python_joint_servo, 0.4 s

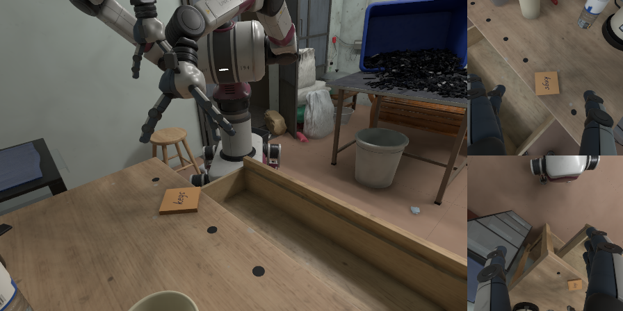R joints 167 36 61 108 135 87 148, 494 -162 1086, -2 0 -100, 0 100 0, 126, tips 0 -75 145, 23 74 147, 0 74 147, -23 74 147. L joints 148 -10 34 57 -51 -45 140, 821 -13 1015, 60 -1 -80, -2 -100 0, 126, tips 0 76 145, 23 -100 131, 0 -74 147, -23 -100 131. Torso joints 104. Camera 1301 159 1219, -88 -13 -47, -10 99 -8
right.servo_j([2.912, 0.629, 1.056, 1.885, 2.351, 1.521, 2.591])
right.gripper.move(0.126)
right.move_thumb(0.000, -0.075, 0.145)
right.move_index(0.023, 0.074, 0.147)
right.move_middle(0.000, 0.074, 0.147)
right.move_ring(-0.023, 0.074, 0.147)
left.servo_j([2.580, -0.182, 0.593, 1.002, -0.882, -0.788, 2.447])
left.gripper.move(0.126)
left.move_thumb(0.000, 0.076, 0.145)
left.move_index(0.023, -0.100, 0.131)
left.move_middle(0.000, -0.074, 0.147)
left.move_ring(-0.023, -0.100, 0.131)
torso.move(0.104)

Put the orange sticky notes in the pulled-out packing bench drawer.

right.servo_j([2.953, 0.715, 1.276, 1.967, 2.314, 1.630, 2.741])
left.servo_j([2.872, -0.221, 0.496, 1.188, -0.744, -0.688, 2.469])
left.move_index(0.023, -0.104, 0.128)
left.move_ring(-0.023, -0.104, 0.128)
torso.move(0.062)
